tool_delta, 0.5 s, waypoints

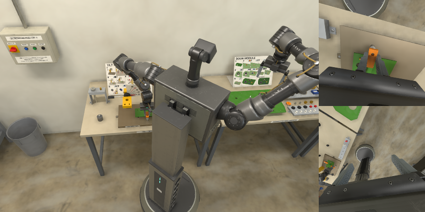R 630 689 909, 0 100 0, 78 0 -63, 110. L -66 1258 1141, 0 100 0, -99 0 -11, 23. Base. Camera 1341, 2 71 70, 100 -3 0

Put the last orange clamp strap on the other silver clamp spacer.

R500500500 L500500512500500500491 B500500501
